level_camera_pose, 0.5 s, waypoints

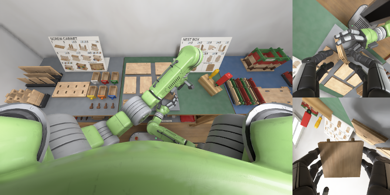R 167 657 310, 49 0 87, -70 59 40, 102, tips 18 -59 147, 18 59 147, -18 59 147, -18 -59 147. L 175 541 312, 0 100 0, -80 0 -60, 40, tips 19 28 147, 18 -28 147, -18 -27 146, -18 28 146. Base. Head 0 65. Camera 788, 0 91 42, 100 0 0
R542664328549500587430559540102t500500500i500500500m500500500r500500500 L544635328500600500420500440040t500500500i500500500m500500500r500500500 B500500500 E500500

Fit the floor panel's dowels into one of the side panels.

R542664328549500587413502549087t500548494i499433483m499432483r499574480 L542635329500600500450500413041t500499500i500500499
